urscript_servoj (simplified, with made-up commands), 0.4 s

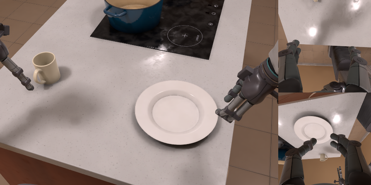R joints 143 45 -105 68 -50 94 32, 668 -218 196, 4 42 -91, -100 9 0, 36, tips 0 -30 145, 12 23 147, -12 23 147. L joints 165 56 -122 81 -64 110 -69, 570 368 207, 0 0 -100, 0 -100 0, 126, tips 0 75 145, 12 -74 147, -12 -74 147. Torso joints 100. Camera 173 -167 753, 63 23 -74, 32 -95 -2
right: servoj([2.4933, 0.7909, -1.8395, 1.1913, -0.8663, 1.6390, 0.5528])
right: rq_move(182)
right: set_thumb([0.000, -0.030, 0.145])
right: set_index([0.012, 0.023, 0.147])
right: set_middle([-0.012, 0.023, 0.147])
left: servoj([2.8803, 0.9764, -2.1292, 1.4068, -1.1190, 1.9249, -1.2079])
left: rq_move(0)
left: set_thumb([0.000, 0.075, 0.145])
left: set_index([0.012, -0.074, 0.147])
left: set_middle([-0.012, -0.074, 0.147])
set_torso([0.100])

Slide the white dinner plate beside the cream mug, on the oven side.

right: servoj([2.3720, 0.8409, -1.7903, 1.1968, -0.8391, 1.5398, 0.0973])
right: rq_move(191)
right: set_thumb([0.000, -0.025, 0.146])
right: set_index([0.012, 0.024, 0.147])
right: set_middle([-0.012, 0.024, 0.147])
left: servoj([2.8841, 0.9761, -2.1277, 1.4058, -1.1185, 1.9282, -1.2078])
set_torso([0.099])
